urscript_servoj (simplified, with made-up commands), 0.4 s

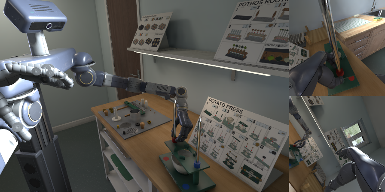R joints 81 70 -5 102 118 -102 -34, 321 -360 539, 67 23 -71, 36 73 58, 96, tips 15 -12 123, 21 106 124, 4 106 125, -13 107 122, -28 104 102. L joints 37 69 -79 50 112 -76 -43, 555 156 138, -38 -26 -89, -56 83 0, 32, tips 15 -23 124, 24 -70 125, 6 -70 125, -10 -40 66, -21 -39 59. Torso joints 708. Base. Camera 569 -629 675, -19 91 -37, 98 18 -6
right: servoj([1.4183, 1.2236, -0.0874, 1.7800, 2.0541, -1.7826, -0.5977])
right: rq_move(0)
right: set_thumb([0.015, -0.012, 0.123])
right: set_index([0.021, 0.106, 0.124])
right: set_middle([0.004, 0.106, 0.125])
right: set_ring([-0.013, 0.107, 0.122])
right: set_little([-0.028, 0.104, 0.102])
left: servoj([0.6480, 1.2036, -1.3873, 0.8744, 1.9609, -1.3190, -0.7468])
left: rq_move(169)
left: set_thumb([0.015, -0.023, 0.124])
left: set_index([0.024, -0.070, 0.125])
left: set_middle([0.006, -0.070, 0.125])
left: set_ring([-0.010, -0.040, 0.066])
left: set_little([-0.021, -0.039, 0.059])
set_torso([0.708])
set_base([0.000, 0.000, 0.0000])

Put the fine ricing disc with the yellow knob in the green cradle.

left: servoj([0.8150, 1.2294, -1.4524, 1.1048, 1.8647, -1.1305, -0.5314])
left: rq_move(170)
left: set_middle([0.006, -0.069, 0.125])
set_base([0.000, 0.000, -0.0004])
